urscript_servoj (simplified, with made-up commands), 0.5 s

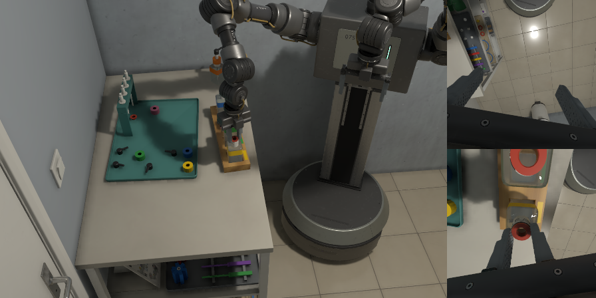R joints -51 141 31 110 -51 18 105, 495 -377 131, 0 0 -100, -72 69 0, 27. L joints 158 -5 -137 94 -27 64 -162, 457 23 399, 0 0 -100, 0 100 0, 110. Torso joints 743. Base. Camera 1636 48 1289, -65 -27 -71, -35 94 -4
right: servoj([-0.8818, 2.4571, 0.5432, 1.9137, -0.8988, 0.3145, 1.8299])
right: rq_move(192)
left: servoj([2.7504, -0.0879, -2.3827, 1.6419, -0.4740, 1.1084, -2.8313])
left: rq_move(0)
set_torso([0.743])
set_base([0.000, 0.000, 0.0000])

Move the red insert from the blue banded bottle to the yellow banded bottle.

right: servoj([-0.8970, 2.4554, 0.5402, 1.9107, -0.8908, 0.3040, 1.8278])
right: rq_move(254)
left: servoj([2.7484, -0.0897, -2.3828, 1.6399, -0.4740, 1.1084, -2.8311])
set_base([0.000, 0.000, -0.0001])
